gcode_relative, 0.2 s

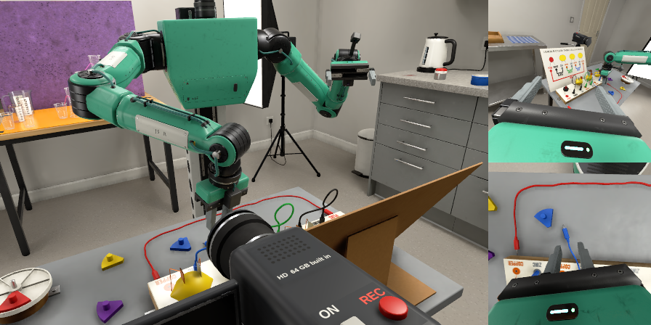R 665 -141 85, -24 -10 -97, -39 92 0, 32. L 475 324 339, 85 -49 -18, -50 -86 -2, 110. Camera 1319 -284 507, -88 28 -38, 32 95 -3

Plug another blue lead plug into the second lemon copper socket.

T1 G91 G1 X-0.8 Y-0.7 Z-2.5 A0.0 B0.0 C0.5 S32.5
